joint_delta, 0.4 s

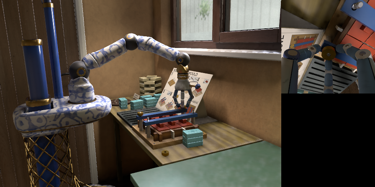R joints -3 61 -53 75 48 67 129, 568 -245 107, -1 0 -100, -100 4 1, 37, tips 0 -27 147, 23 14 147, -21 14 146. Torso joints 541. Base. Camera -93 -1375 468, 34 92 -21, 93 -35 -4

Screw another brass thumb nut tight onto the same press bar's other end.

R541457595504410455054504t500498500i501501500m498501500 B500500500
